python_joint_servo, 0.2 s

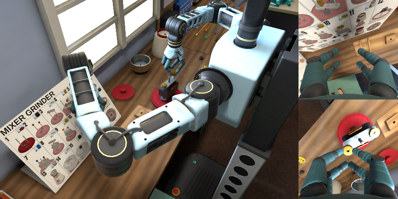R joints 81 41 -81 127 -94 96 -153, 351 -94 158, 0 0 -100, 53 85 0, 18, tips 19 -18 130, 19 17 130, -19 6 127, -19 -7 127. L joints 82 77 -73 110 -88 99 -70, 426 358 200, -1 0 -100, -23 -97 0, 43, tips 19 30 131, 19 -30 131, -19 -29 131, -19 30 131. Torso joints 668. Base. Camera -68 674 815, 42 -57 -70, -81 -58 0
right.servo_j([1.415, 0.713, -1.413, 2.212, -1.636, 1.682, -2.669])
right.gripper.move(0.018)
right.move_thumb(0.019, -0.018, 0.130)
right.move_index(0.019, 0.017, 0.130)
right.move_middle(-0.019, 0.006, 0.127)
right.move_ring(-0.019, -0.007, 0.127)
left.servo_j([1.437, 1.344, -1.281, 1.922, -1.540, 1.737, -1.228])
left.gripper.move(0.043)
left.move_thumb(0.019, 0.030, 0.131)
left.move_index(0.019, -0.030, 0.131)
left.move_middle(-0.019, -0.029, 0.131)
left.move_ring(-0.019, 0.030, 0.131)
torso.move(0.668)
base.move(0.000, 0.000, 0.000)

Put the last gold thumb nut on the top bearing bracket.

right.servo_j([1.403, 0.710, -1.427, 2.206, -1.650, 1.676, -2.672])
right.gripper.move(0.003)
right.move_thumb(0.019, -0.009, 0.127)
right.move_index(0.019, 0.003, 0.125)
right.move_middle(-0.019, 0.005, 0.125)
right.move_ring(-0.019, -0.005, 0.126)
